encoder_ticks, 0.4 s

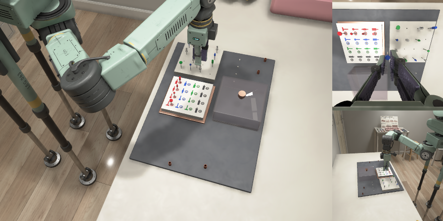R joints 44 106 -75 112 -69 97 -114, 641 113 904, 0 1 -100, -10 100 1, 10. Torso joints 562. Base. Camera 856 -524 1628, -27 48 -83, 91 40 -6
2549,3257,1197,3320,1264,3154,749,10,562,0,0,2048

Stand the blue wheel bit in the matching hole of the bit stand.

2704,3218,1210,3352,1250,3179,626,0,562,0,0,2048
